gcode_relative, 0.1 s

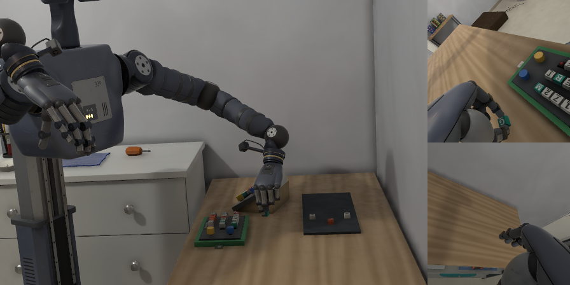R 436 -427 442, 0 0 -100, 100 0 0, 96, tips 15 -12 123, 21 106 124, 4 106 125, -13 107 122, -28 104 102. L 414 354 71, 1 1 -100, -14 99 1, 5, tips 15 -32 124, 16 -60 126, 7 -44 70, -10 -41 62, -21 -40 56. Base. Camera 1296 -1281 675, -53 83 -21, 85 52 -7

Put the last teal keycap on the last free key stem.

T2 G91 G1 X-21.3 Y-10.4 Z0.2 A0.0 B0.0 C-10.2 S0.0
